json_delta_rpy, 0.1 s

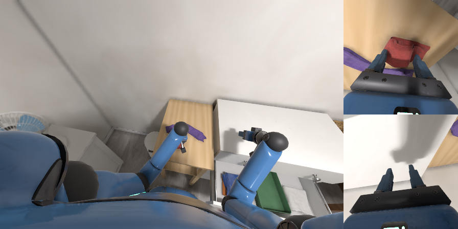R 507 -342 456, 59 0 -81, 1 100 0, 44. L 442 45 340, 16 8 -98, -23 97 4, 71. Base. Head 11 52. Camera 104 15 1054, 61 12 -78, 20 -98 0

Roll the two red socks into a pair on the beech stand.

{"left": {"position": {"x": -0.1, "y": 0.1, "z": -3.1}, "rotation": {"roll": 1.7, "pitch": 0.2, "yaw": 0.2}, "grip": 0.62}}
